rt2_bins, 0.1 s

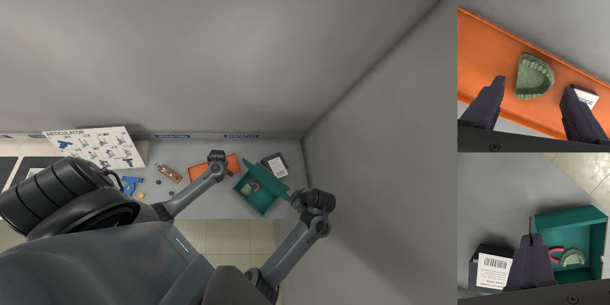R 436 -157 185, 0 10 -100, -100 1 0, 2. L 335 231 56, 0 0 -100, -98 22 0, 68. Base. Camera 201 37 952, 26 23 -94, 67 -74 0

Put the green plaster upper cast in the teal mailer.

0 128 128 128 128 128 128 246 128 128 120 128 128 128 62 128 128 128
